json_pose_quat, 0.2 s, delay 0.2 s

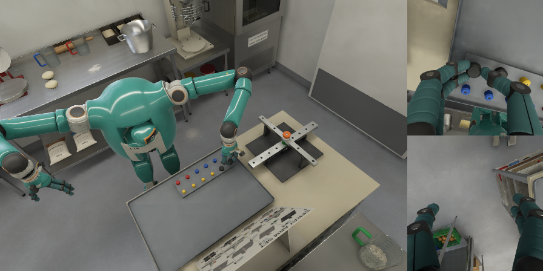R 339 -379 221, 0 -1 -100, 8 100 -1, 122, tips 0 -70 146, 12 69 147, -12 69 147. L 330 392 47, 0 1 -100, 51 -86 -1, 16, tips 0 17 144, 12 -16 145, -12 -16 146. Base. Camera 999 162 1099, -64 11 -76, 29 95 -10
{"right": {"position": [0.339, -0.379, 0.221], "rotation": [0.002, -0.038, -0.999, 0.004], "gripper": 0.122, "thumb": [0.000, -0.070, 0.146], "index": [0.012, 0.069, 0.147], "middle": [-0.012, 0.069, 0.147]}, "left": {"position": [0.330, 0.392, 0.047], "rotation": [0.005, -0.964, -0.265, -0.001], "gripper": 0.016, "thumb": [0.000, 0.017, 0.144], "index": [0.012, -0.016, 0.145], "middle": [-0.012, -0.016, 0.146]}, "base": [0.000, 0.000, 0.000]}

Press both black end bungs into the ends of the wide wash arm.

{"right": {"position": [0.350, -0.410, 0.164], "rotation": [-0.001, -0.266, -0.964, 0.001], "gripper": 0.091, "thumb": [0.000, -0.056, 0.146], "index": [0.012, 0.050, 0.147], "middle": [-0.012, 0.050, 0.147]}, "left": {"position": [0.334, 0.383, 0.128], "rotation": [0.002, -0.964, -0.265, 0.000], "gripper": 0.001, "thumb": [0.000, 0.000, 0.137], "index": [0.012, -0.002, 0.141], "middle": [-0.012, -0.001, 0.141]}}
